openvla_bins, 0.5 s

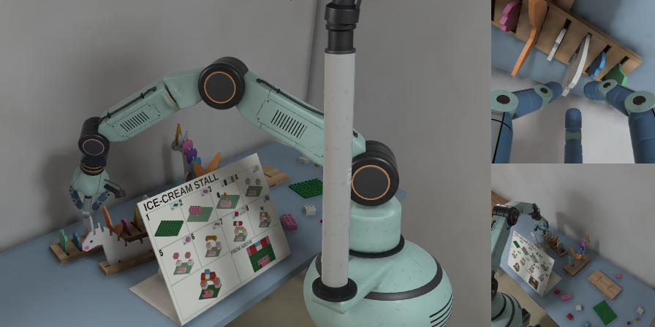R -421 119 1505, -26 72 64, -79 22 -57, 26, tips 0 -21 146, 18 11 147, -18 11 147. Base. Camera 900, 6 -90 -42

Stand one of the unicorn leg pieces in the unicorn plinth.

121 148 145 128 130 127 28 128 131 128 124 125 128 133 125 128 128 128 128
